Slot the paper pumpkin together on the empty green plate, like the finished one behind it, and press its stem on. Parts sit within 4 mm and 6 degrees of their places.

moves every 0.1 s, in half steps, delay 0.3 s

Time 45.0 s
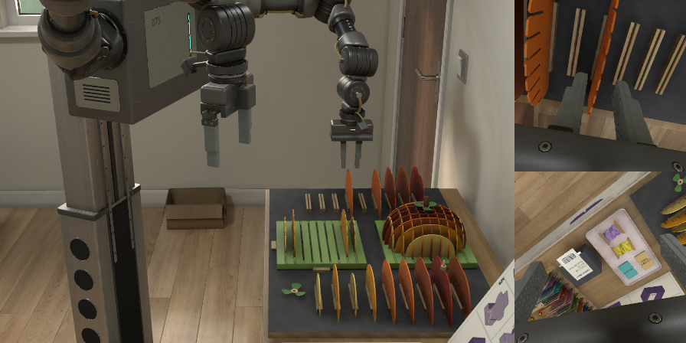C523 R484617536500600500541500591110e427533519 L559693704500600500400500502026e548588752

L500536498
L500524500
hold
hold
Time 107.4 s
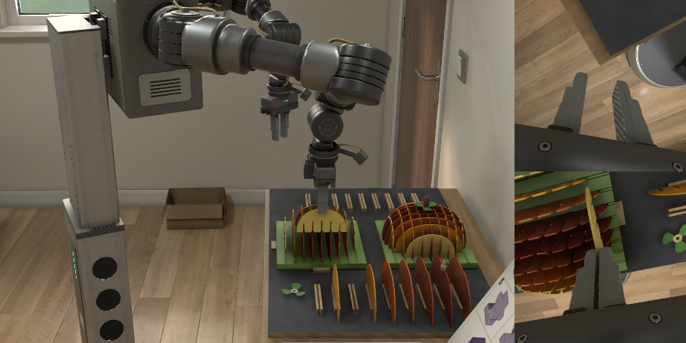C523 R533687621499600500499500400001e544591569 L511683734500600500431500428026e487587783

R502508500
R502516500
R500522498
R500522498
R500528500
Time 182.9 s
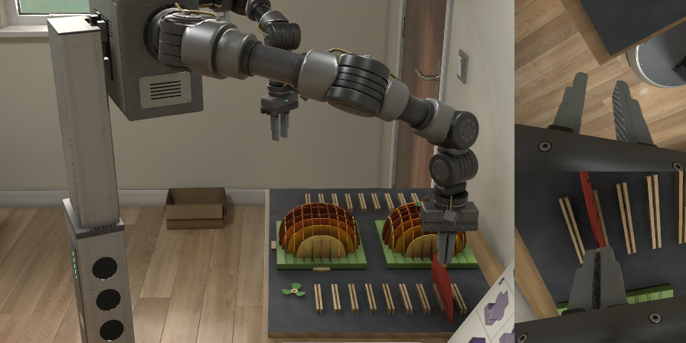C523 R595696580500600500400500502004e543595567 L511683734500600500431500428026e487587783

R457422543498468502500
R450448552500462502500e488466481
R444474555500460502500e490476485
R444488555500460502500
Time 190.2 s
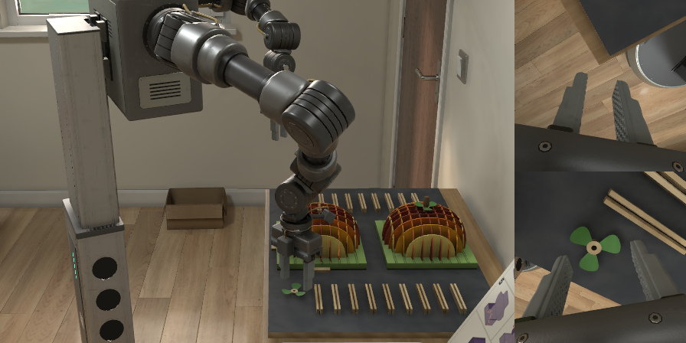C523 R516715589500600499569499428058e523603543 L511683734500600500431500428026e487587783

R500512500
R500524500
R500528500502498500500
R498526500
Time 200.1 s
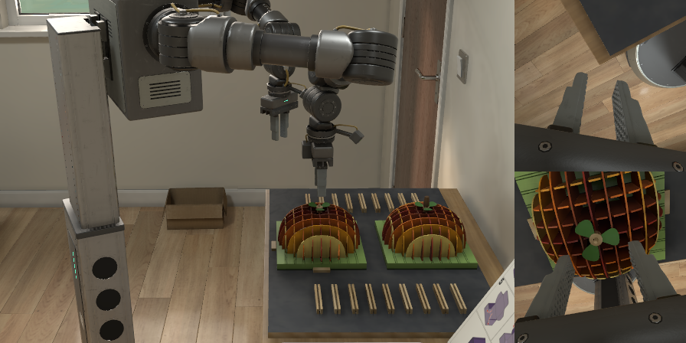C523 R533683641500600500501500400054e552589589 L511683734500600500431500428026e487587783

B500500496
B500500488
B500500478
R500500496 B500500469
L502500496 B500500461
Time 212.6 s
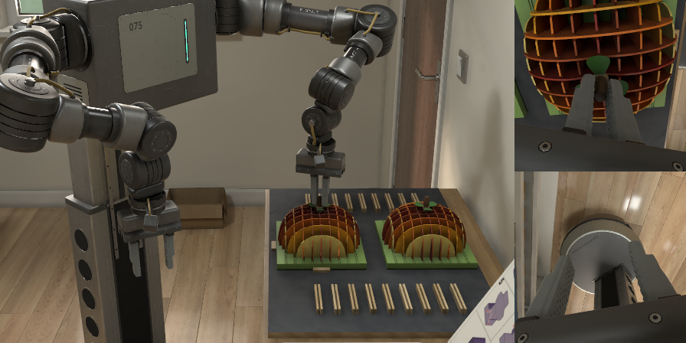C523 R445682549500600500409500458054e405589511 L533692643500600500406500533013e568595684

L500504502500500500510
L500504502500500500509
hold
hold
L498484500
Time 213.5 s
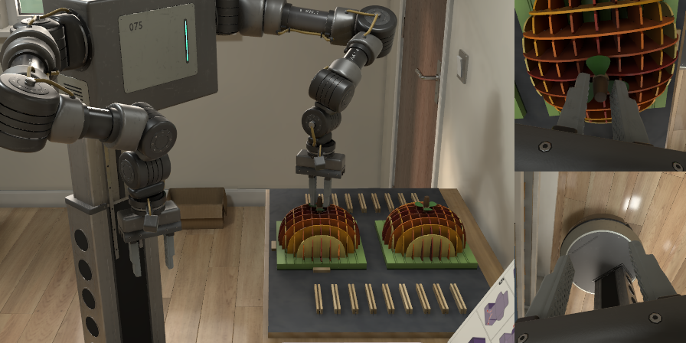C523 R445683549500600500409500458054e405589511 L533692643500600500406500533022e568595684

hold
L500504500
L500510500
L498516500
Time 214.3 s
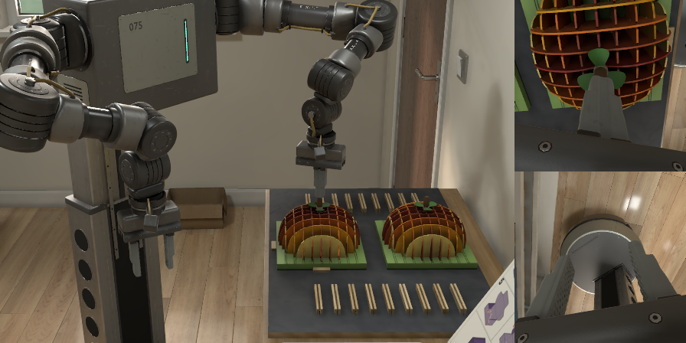C523 R445682549500600500409500458054e405589511 L533687643500600500406500533000e568592684

hold
hold
hold
hold
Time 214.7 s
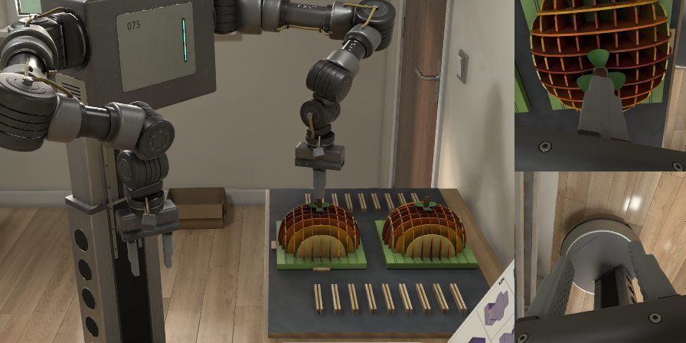C523 R444682550500600500409500458054e405589511 L533688643501600499406501533000e568592684

L500516502
L500494504502500502540
L501454506500500502540
Re500498500 L499414512500500500540e504430518
L498412547500500500540e505412540
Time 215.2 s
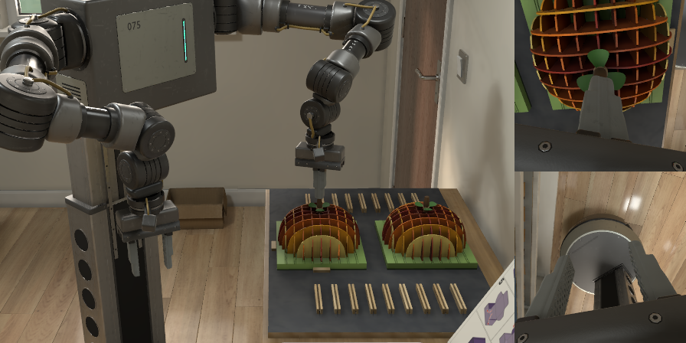C523 R444683550500600500409500458054e405589511 L533688643501600500406501533000e568592684

L498438583500500500540e505432576
L501468607500500500531
L503490610
L504502586
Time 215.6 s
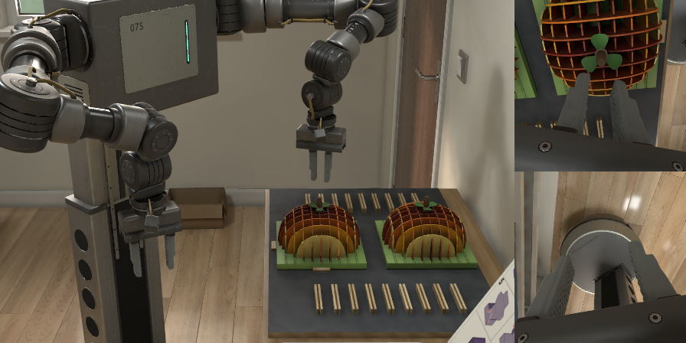C523 R445683549500600500409500458054e405589511 L533675646500600500406500533029e569581688

L501502558
L497500527
hold
hold
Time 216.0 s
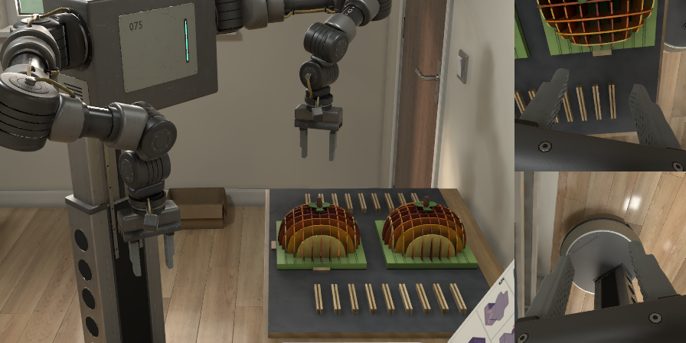C523 R445682550500600500409500458054e405589511 L534671667500600499406500533060e569578708

hold
L502502502
hold
hold
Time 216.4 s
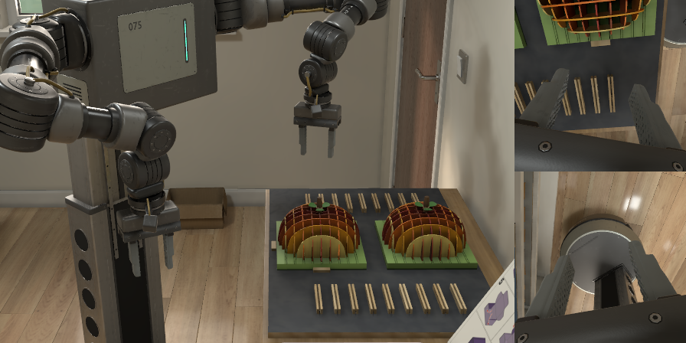C523 R444682549500600500409500458054e405589511 L533671670500600500406500533060e569578712

hold
hold
L500500500
hold
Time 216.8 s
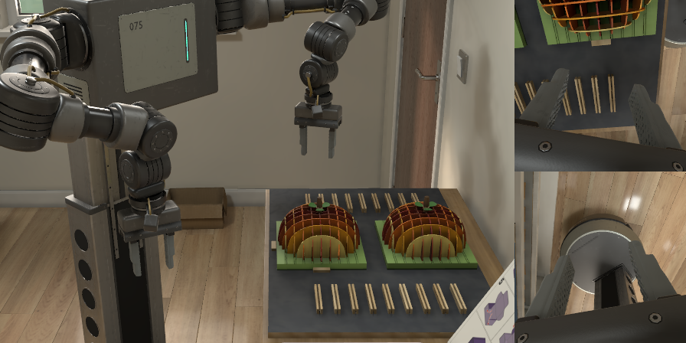C523 R445682549500600500409500458054e405589511 L533671670500600500406500533060e569578712

hold
hold
hold
hold
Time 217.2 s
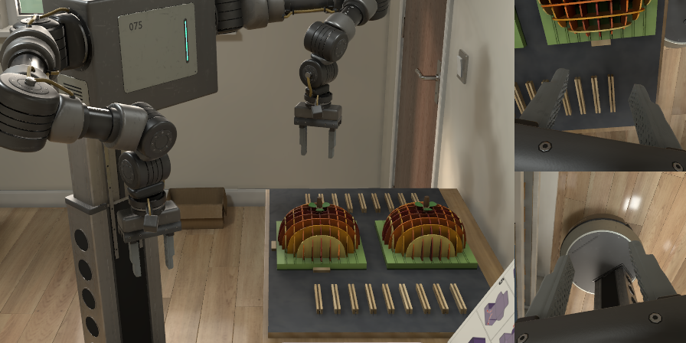C523 R445682549500600500409500458054e405589511 L533671670500600500406500533060e569578712

hold
hold
hold
hold
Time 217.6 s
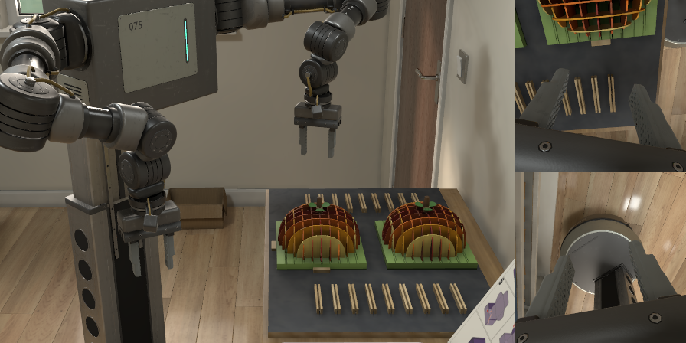C523 R445682549500600500409500458054e405589511 L533671670500600500406500533060e569578712

done
